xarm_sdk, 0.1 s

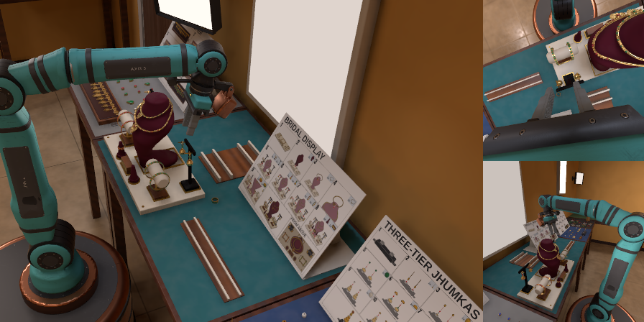R 510 30 261, -27 -5 -96, -22 98 1, 38. Camera 473 -1267 1125, 12 79 -60, 99 -11 6
arm.set_servo_cartesian([510.1, 30.2, 261.2, 179.6, -16.1, -167.3])
arm.set_gripper_position(290)

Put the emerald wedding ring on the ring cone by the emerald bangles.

arm.set_servo_cartesian([552.4, 9.9, 210.2, 180.2, -16.1, -187.0])
